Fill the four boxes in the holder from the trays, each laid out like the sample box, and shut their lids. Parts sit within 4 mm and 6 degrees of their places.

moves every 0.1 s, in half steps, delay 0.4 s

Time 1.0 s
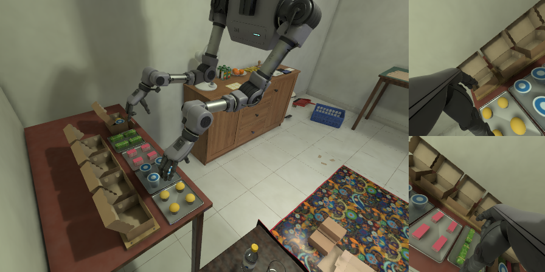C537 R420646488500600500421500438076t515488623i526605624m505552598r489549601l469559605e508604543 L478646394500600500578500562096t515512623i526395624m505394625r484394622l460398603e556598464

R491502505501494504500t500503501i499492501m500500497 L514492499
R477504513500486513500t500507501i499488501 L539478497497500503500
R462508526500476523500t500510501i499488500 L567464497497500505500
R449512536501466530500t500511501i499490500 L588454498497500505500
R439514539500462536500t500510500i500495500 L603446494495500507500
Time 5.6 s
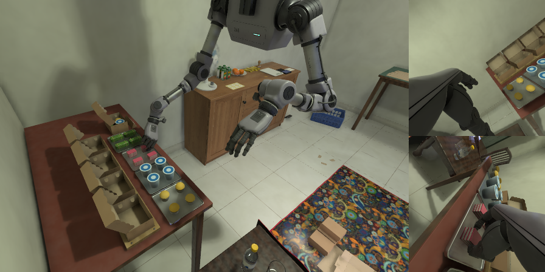C537 R427690476443580481543509410014t515527625i522567626m505544574r489540566l473537560e498601539 L538613390487599489577517561096t515512623i526395624m505394625r484394622l460398603e630597449

hold
R500496500
R498474501m500500499r500501499l500501499
R495446507
R485418523
R473398540
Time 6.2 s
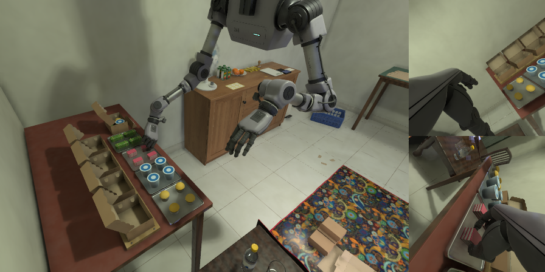C537 R427690476443580481543509410013t515527624i522567625m505544571r489540563l473537558e498601539 L538613390487599489577517561096t515512623i526395624m505394625r484394622l460398603e630597449

R466390548
R465388549 L500500500498500501500
R465386549 L500500500
R465386549
R466390548
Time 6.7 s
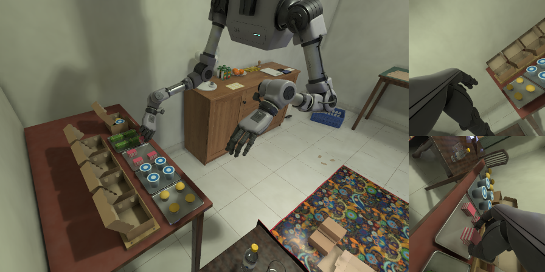C537 R424673481443580481543509410013t515528624i522567625m505544570r489541562l473538557e504604547 L538613390487599490577517561096t515512623i526395624m505394625r484394622l460398603e630596449

R468396544
R473412537
R478428530
R486450521t501502500i500497500
R489466514
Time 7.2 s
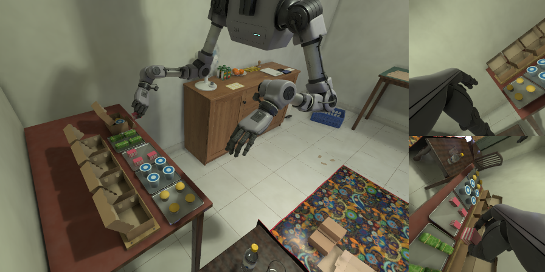C537 R415643493443580481543509410013t515528624i522567625m505544570r489541562l473538557e499604563 L538613391486598489577518561096t515512623i526395624m505394625r484394622l460398603e630596450

R493482508
Rt500503499i500497499
Rt500504499
Ri500497499
B500500501
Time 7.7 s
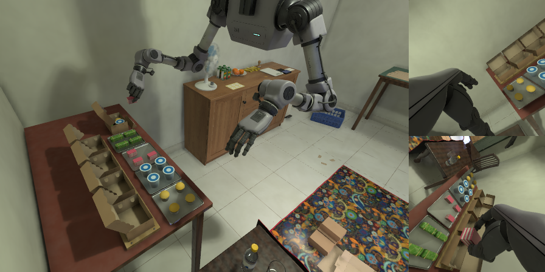C537 R410626501443580481543509410012t515528624i522566626m505544570r489541562l473538557e491600573 L538613391486598489577518561096t515512623i526395624m505394625r484394622l460398603e630596450

B501500508
B503500522
B506499538
B508499552
B509499563
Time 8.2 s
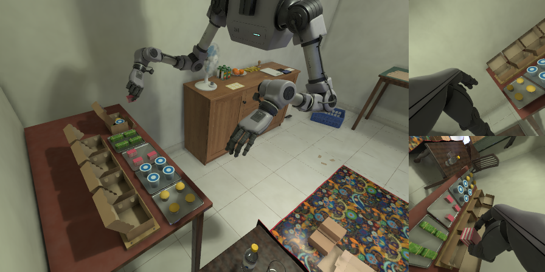C537 R410625501443580481543509410012t515528624i522566625m505544570r489541562l473538557e490599573 L538613390486598489577518561096t515512623i526395624m505394625r484394622l460398603e630597450

B509500569
B510500572
B510499571
B509499566
B508499556
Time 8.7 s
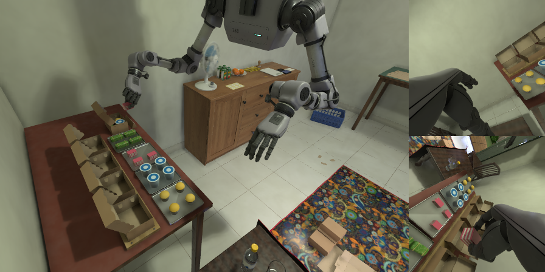C537 R412625476447580473556509418011t515528624i522566625m505544570r489541562l473538557e481599559 L555613386488598487567518572096t515512623i526395624m505394625r484394622l460398603e638596458

B506500544
B504500529
B502500513
hold
hold
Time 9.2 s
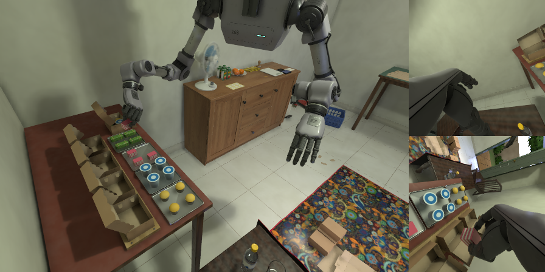C537 R424626437455580461574510434011t515529624i522566625m505544570r489541562l473538557e471599534 L585613384491598484548518586096t515512623i526395624m505394625r484394622l460398603e647596474

hold
hold
hold
R500502500 L500502500
R500510500e500510500 L500510500e500510500
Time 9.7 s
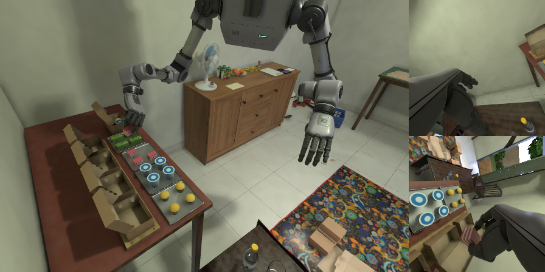C537 R428625429457580458578509438011t515529624i522566625m505544570r489541562l473538557e469599528 L591613384492598484543518589096t515512623i526395624m505394625r484394622l460398603e649597478

R500522500e500522500 L500522500e500522500
R500534500e500536500 L500534500e502534499
R500542500e500542500 L500542500e498542501
R500552500e503546500 L500554500e497548505
R500552500e503546500 L500552500e497546505
R500548500e503544500 L500548500e498544504
